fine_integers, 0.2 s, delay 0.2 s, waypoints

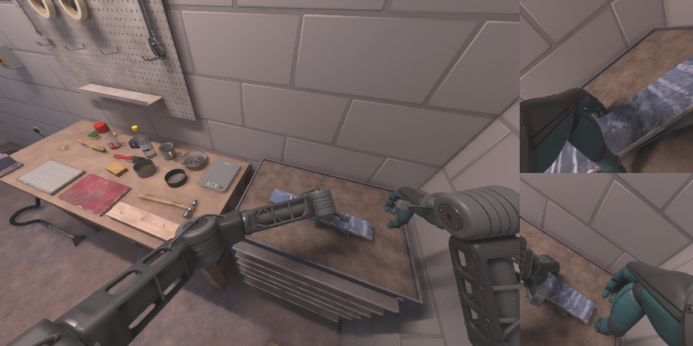R 595 -199 318, 0 0 -100, 100 0 0, 36, tips 15 21 124, 21 72 125, 4 72 125, -13 72 122. L 676 -36 110, 0 0 -100, -100 3 0, 92, tips 15 7 125, 21 -101 125, 4 -100 125, -13 -101 122. Base. Head 24 47. Camera 233 32 745, 62 28 -73, 41 -91 0
59522,-19851,31788,-22244,-22163,9,3557,1519,2136,12405,2102,7212,12522,366,7173,12537,-1267,7223,12168,67631,-3571,11048,-21899,22506,-80,9199,1489,652,12470,2124,-10070,12534,426,-10024,12544,-1264,-10076,12158,0,0,0,4196,8187

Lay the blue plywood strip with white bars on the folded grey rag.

59511,-19867,31790,-22244,-22164,7,3500,1509,2080,12427,2099,7218,12520,368,7212,12525,-1263,7119,12147,67631,-3568,12382,-21899,22506,-79,9231,1480,657,12494,2117,-10111,12526,431,-10045,12543,-1257,-10059,12141,7,7,0,4166,8202
